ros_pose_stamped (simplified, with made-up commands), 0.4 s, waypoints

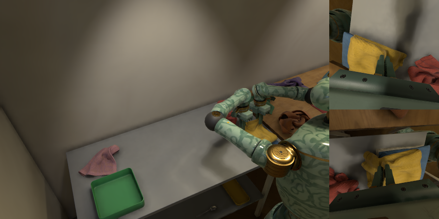R 491 -56 94, -21 0 -98, -97 -14 21, 8. L 481 76 109, -20 -1 -98, 97 13 -20, 4. Base. Camera -316 860 1152, 71 -28 -64, -41 -91 -6
right_pose: {position: {x: 0.4909, y: -0.0564, z: 0.0940}, orientation: {x: 0.750, y: -0.653, z: -0.077, w: 0.070}}
right_gripper: {position: 0.0082}
left_pose: {position: {x: 0.4810, y: 0.0756, z: 0.1095}, orientation: {x: -0.654, y: -0.750, z: 0.072, w: 0.074}}
left_gripper: {position: 0.0036}
base: {forward: 0.0000, left: 0.0000, turn_left: 0.000}

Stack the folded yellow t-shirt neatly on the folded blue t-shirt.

right_pose: {position: {x: 0.4914, y: -0.0559, z: 0.0938}, orientation: {x: 0.749, y: -0.654, z: -0.078, w: 0.072}}
right_gripper: {position: 0.0052}
left_pose: {position: {x: 0.4812, y: 0.0757, z: 0.1094}, orientation: {x: -0.654, y: -0.750, z: 0.072, w: 0.074}}
left_gripper: {position: 0.0016}
base: {forward: 0.0001, left: -0.0004, turn_left: 0.000}
